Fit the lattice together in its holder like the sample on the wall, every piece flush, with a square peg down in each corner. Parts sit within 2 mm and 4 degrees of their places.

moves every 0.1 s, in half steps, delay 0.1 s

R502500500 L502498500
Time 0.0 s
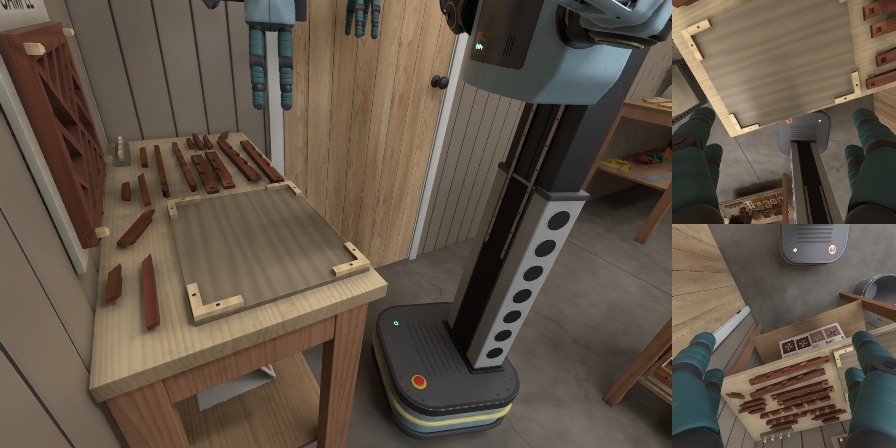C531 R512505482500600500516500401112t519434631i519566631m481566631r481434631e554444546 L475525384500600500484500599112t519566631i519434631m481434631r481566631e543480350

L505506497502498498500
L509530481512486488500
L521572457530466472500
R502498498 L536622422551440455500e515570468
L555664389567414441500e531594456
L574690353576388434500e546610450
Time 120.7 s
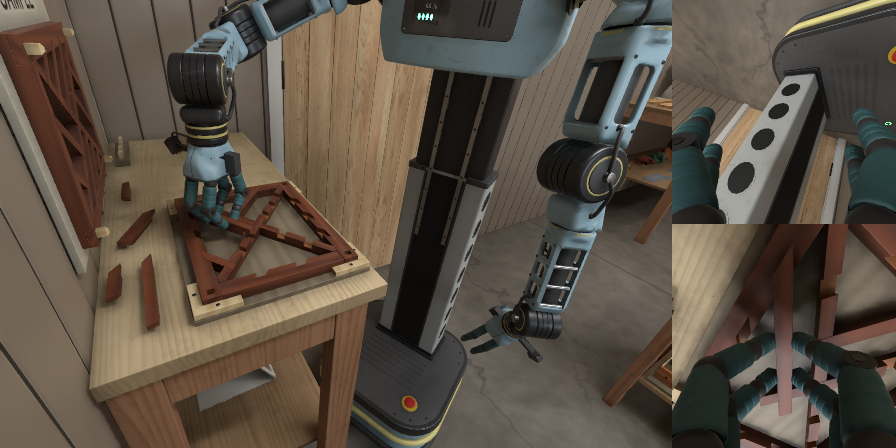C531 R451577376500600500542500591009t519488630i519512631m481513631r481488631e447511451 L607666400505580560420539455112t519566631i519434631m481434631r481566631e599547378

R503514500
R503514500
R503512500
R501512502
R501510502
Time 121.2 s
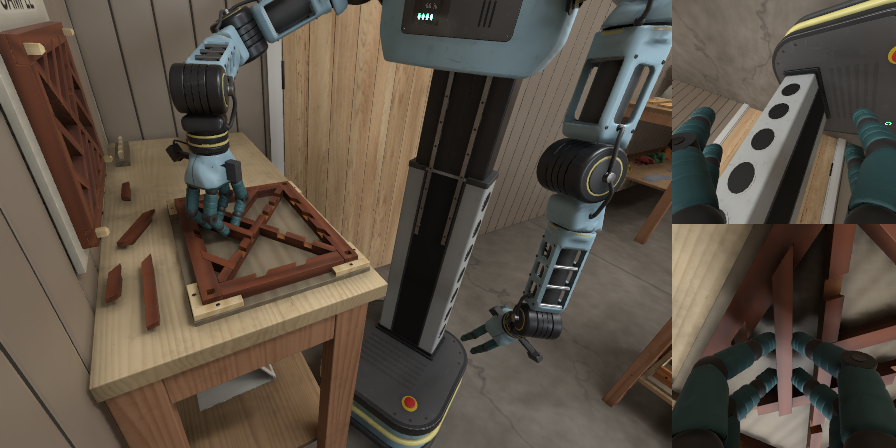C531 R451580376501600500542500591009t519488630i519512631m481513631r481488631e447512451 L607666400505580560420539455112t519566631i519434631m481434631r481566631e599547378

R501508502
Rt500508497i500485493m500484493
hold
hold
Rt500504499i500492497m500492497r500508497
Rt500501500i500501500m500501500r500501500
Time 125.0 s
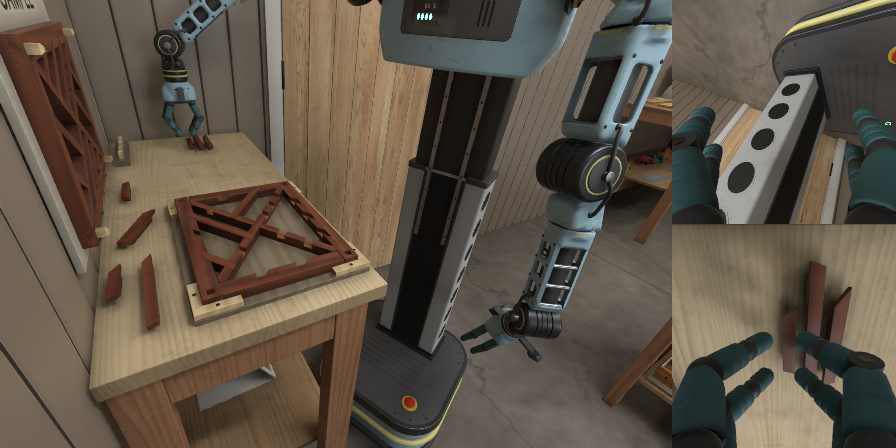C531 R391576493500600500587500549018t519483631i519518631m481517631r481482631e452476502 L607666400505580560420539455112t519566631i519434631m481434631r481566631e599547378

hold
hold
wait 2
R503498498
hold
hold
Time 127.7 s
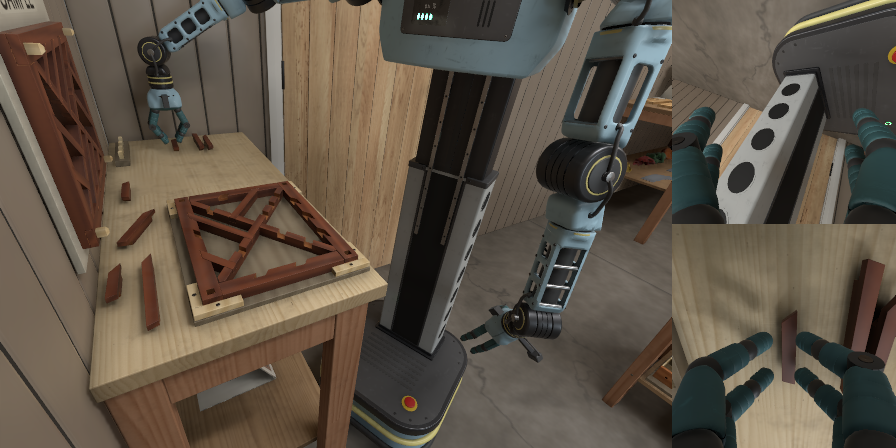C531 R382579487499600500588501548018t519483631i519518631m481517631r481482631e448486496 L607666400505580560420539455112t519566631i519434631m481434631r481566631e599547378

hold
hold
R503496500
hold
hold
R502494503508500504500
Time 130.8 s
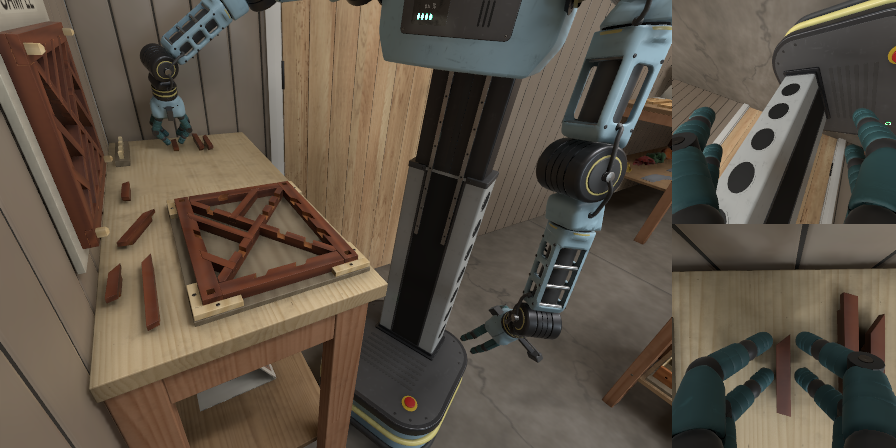C531 R381581491482593534588499548018t519483631i519518631m481517631r481482631e448485497 L607666400505580560420539455112t519566631i519434631m481434631r481566631e599547378

R503506500t500504500i500496500r500505500
Rt500504500i500496500m500495500r500505500
Rt500504500i500496500m500501500r500500499
Rt500504501i500496501m500501500r500500499
Rt500504500i500496500r500500499
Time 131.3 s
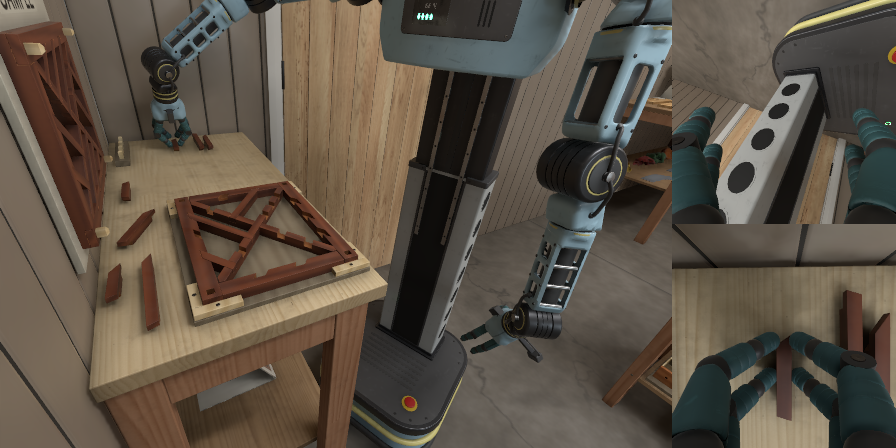C531 R381582491482593533588500548005t519490631i519511631m481514631r481486631e448486496 L607666400505580560420539455112t519566631i519434631m481434631r481566631e599547378

Rt500505500i500495500
Rt500505500i500494500m500499500r500499500
R503490500t500501500i500498499m500497499r500501500
R503482500t500503498i500494497m500492497r500507498
R502470499t500502498i500496497m500494498r500505498
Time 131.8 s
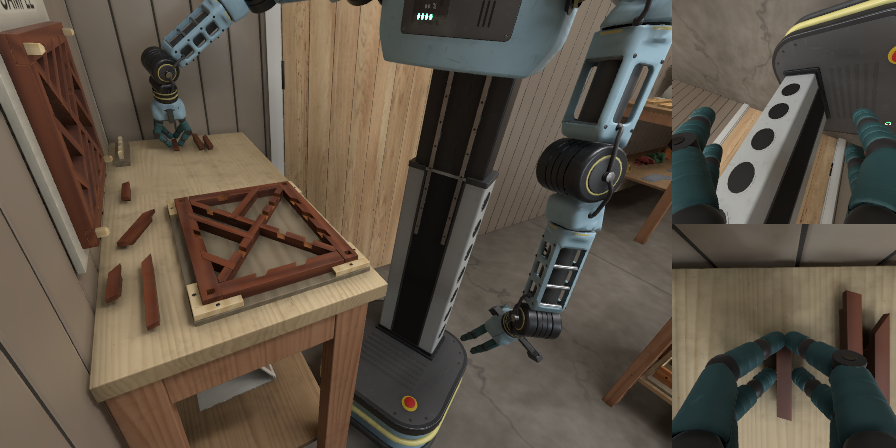C531 R381582491482593534588500548000t519494632i519508632m481514631r481485631e448485496 L607666400505580560420539455112t519566631i519434631m481434631r481566631e599547378

R502462499t500503498i500494497m500493498r500507498
R503462500t500501499i500497498m500496498r500504498
R503468500i500497499r500504499
R503478500499500498500
hold
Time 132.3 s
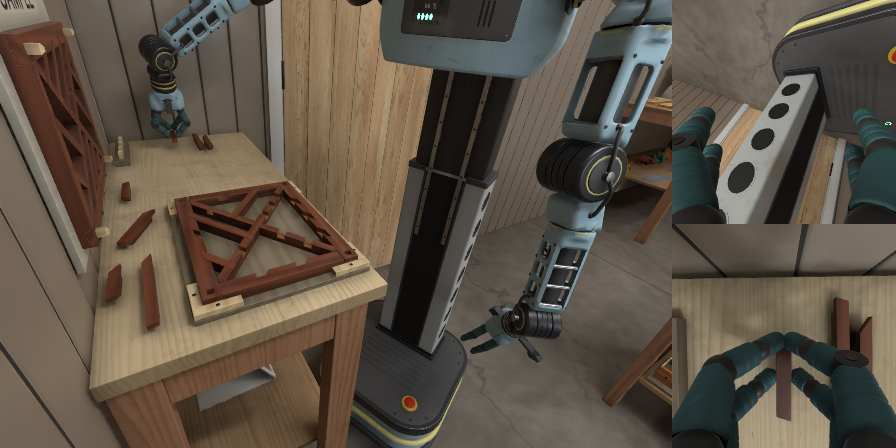C531 R381575491482592534588500548000t519493630i519507630m481513631r481486631e449481498 L607666400505580560420539455112t519566631i519434631m481434631r481566631e599547378

Rm500496499
hold
hold
R513486485501504502500
R528474464501508502500
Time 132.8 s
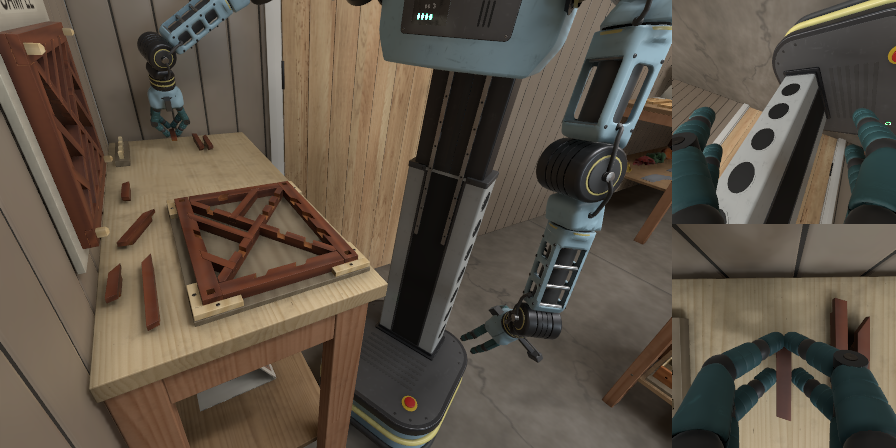C531 R381575491483593533588499548000t519493630i519507630m481513631r481486631e449481499 L607666400505580560420539455112t519566631i519434631m481434631r481566631e599547378

R554470429500514500500
R573474398498520501500
R589484376500524500500
R595490364500526500500
R598494359499528498500
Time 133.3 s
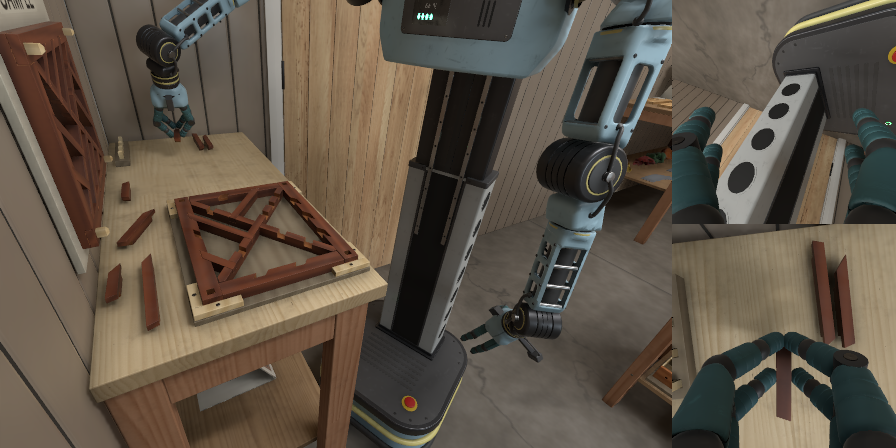C531 R394570474486593535593500537000t519493630i519507630m481513631r481486631e450479499 L607666400505580560420539455112t519566631i519434631m481434631r481566631e599547378

R600496358499528498500
R603496358499528498500e475552448
R603496358500528500500e476556435
R601496356500528500500e474558424 Le497500500
R601496356500528500500
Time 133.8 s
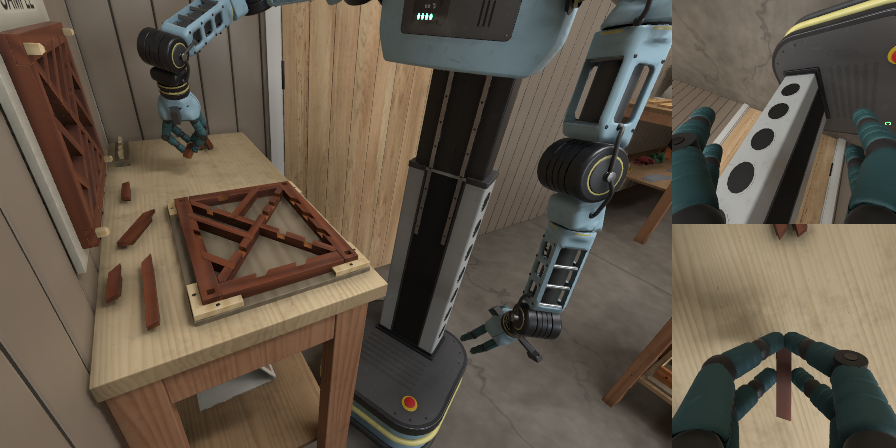C531 R414569445493593537598501518000t519493630i519507630m481513631r481486631e446488491 L607666400505580560420539455112t519566631i519434631m481434631r481566631e600547378

R601498356499528498500
R601498359499528498500
R601504362499528498500
R594508370500526500500
R578518392500520500500
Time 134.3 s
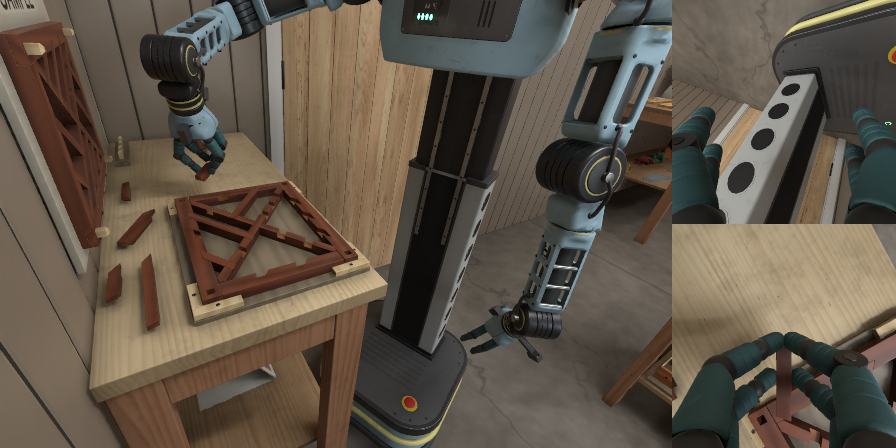C531 R434570415500593537600500498000t519493630i519507630m481513631r481486631e443501472 L607666400505580560420539455112t519566631i519434631m481434631r481566631e599547378

R559524422498516501500
R534520456
hold
hold
hold
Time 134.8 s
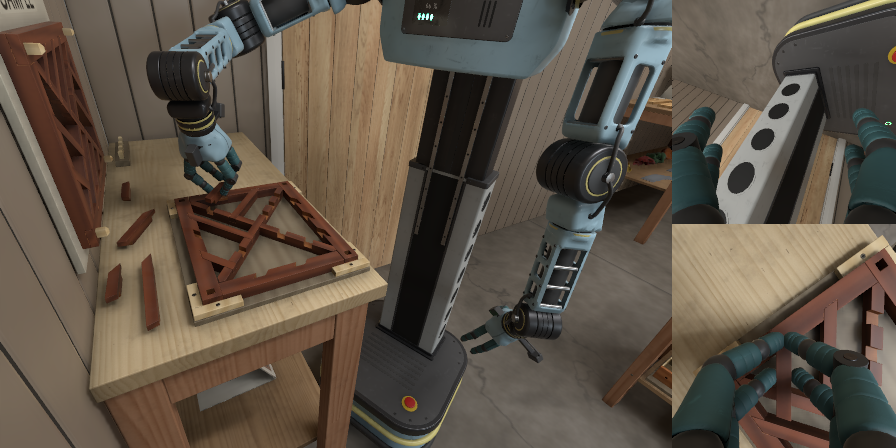C531 R443573402503593537599501489000t519493630i519507630m481513631r481486631e445508457 L607666400505580560420539455112t519566631i519434631m481434631r481566631e599547378

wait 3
R501500502
hold
hold
R500500503
R500502503
R500504503
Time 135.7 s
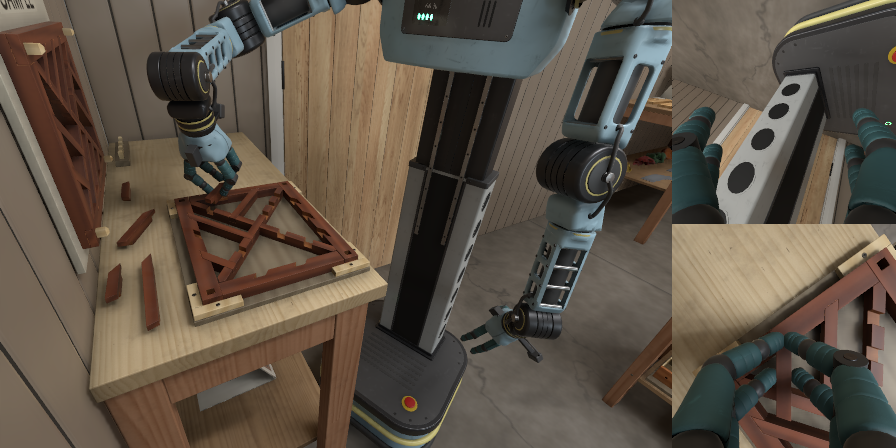C531 R443574402503593537599501489000t519493630i519507630m481513631r481486631e445508457 L607666400505580560420539455112t519566631i519434631m481434631r481566631e599547378

R501508502
R501510502
R501512502
R501514502
R501514502
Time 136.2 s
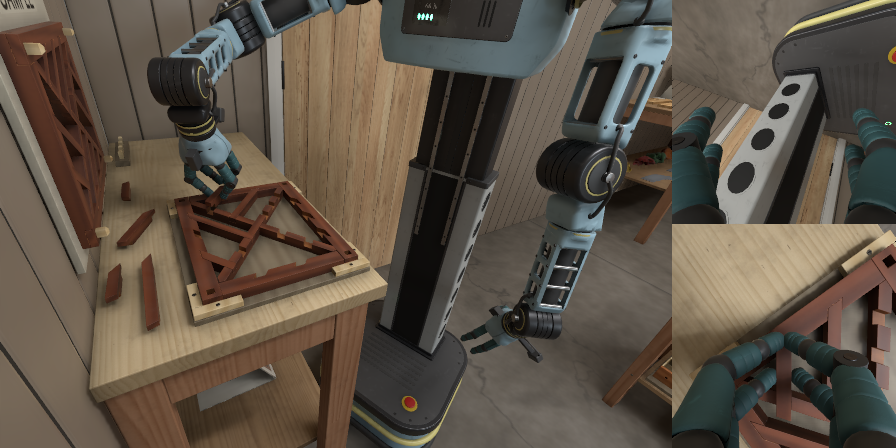C531 R443576403503593537599501489000t519493630i519507630m481513631r481486631e445509457 L607666400505580560420539455112t519566631i519434631m481434631r481566631e599547378

R501514502499500498500
R503514500
R503512500
R501512502500500500500
R501510502
